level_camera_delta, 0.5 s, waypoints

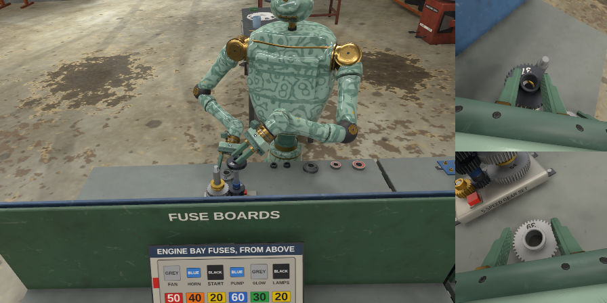R -55 969 1162, -25 57 -78, -95 3 32, 60. L -1 752 962, -77 57 -28, -35 -1 94, 31. Base. Camera 1018, -3 60 80, 100 5 0

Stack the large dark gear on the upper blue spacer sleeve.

R501518501500500500500 L495550501500500501469 B500500500
